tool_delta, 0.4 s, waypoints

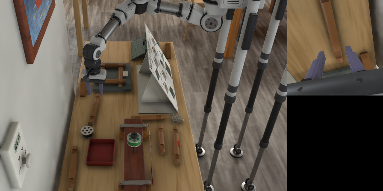R -202 1010 1277, 1 100 0, -100 1 6, 45. Base. Camera 1094, 2 63 78, 100 -3 0

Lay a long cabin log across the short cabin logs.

R514501564500501500500 B500500500
